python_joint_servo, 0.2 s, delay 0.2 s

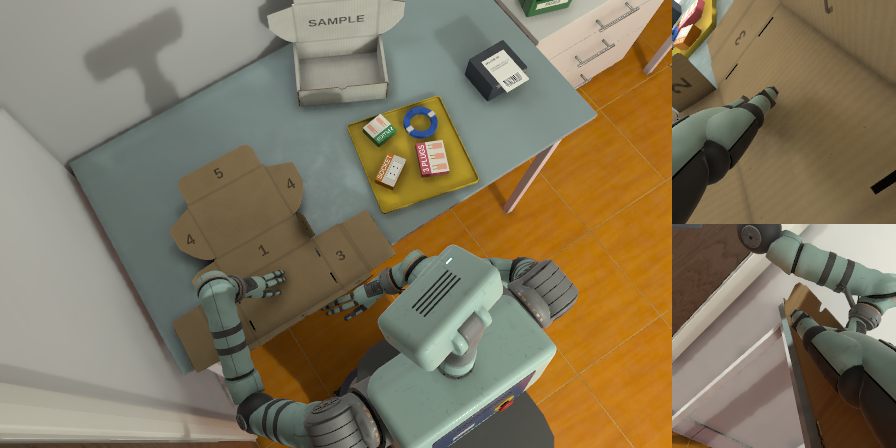R joints 18 24 -45 128 55 -66 4, 307 45 789, 11 36 -93, 26 89 37, 24, tips 47 87 62, 22 121 82, 6 127 88. L joints 31 29 -1 101 107 -133 -10, 462 240 789, 0 18 -98, -8 98 17, 25, tips 46 -87 63, 23 -120 81, 3 -129 85. Torso joints 194. Base. Camera 46 227 2256, 30 -17 -94, -55 -84 -2
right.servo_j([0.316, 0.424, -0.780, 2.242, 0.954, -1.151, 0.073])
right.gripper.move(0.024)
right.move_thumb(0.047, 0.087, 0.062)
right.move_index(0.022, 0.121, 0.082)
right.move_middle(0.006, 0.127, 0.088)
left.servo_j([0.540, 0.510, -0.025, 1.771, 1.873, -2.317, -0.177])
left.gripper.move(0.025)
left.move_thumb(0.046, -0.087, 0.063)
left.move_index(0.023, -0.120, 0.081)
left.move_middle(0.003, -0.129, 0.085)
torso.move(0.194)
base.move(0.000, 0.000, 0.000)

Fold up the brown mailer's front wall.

right.servo_j([0.553, 0.415, -0.748, 2.161, 1.118, -1.420, 0.293])
right.gripper.move(0.026)
right.move_thumb(0.047, 0.087, 0.063)
right.move_index(0.023, 0.121, 0.082)
right.move_middle(0.001, 0.131, 0.083)
left.servo_j([0.551, 0.518, -0.072, 1.757, 1.834, -2.347, -0.155])
left.gripper.move(0.010)
left.move_index(0.023, -0.121, 0.081)
left.move_middle(0.007, -0.099, 0.106)
